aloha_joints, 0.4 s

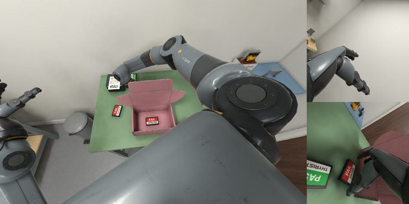R joints 71 33 -106 52 -72 97 -28, 463 -187 46, -32 19 -93, -64 -76 6, 70, tips 17 -12 122, 29 105 123, 6 43 75, -13 40 67. L joints -19 13 6 130 -122 12 -137, 511 195 421, 71 -69 9, -66 -71 -25, 96, tips 17 13 122, 29 -106 123, 6 -107 125, -18 -107 121. Torso joints 802. Base. Head -33 60. Camera 106 -37 690, 42 -28 -87, -55 -84 0
[-0.334, 0.229, 0.104, 2.277, -2.125, 0.214, -2.399, 1.00, 0.017, 0.013, 0.122, 0.029, -0.106, 0.123, 0.006, -0.107, 0.125, -0.018, -0.107, 0.121, 1.236, 0.583, -1.850, 0.909, -1.263, 1.696, -0.483, 0.73, 0.017, -0.012, 0.122, 0.029, 0.105, 0.123, 0.006, 0.043, 0.075, -0.013, 0.040, 0.067, 0.802, 0.000, 0.000, 0.000, -0.582, 1.046]

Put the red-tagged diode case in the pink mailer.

[-0.333, 0.231, 0.104, 2.276, -2.124, 0.213, -2.399, 1.00, 0.017, 0.013, 0.122, 0.029, -0.106, 0.124, 0.006, -0.107, 0.125, -0.018, -0.107, 0.121, 1.191, 0.519, -1.860, 0.809, -1.274, 1.671, -0.519, 0.74, 0.017, -0.013, 0.121, 0.029, 0.106, 0.123, 0.006, 0.043, 0.075, -0.013, 0.040, 0.066, 0.802, 0.000, 0.000, 0.000, -0.582, 1.046]
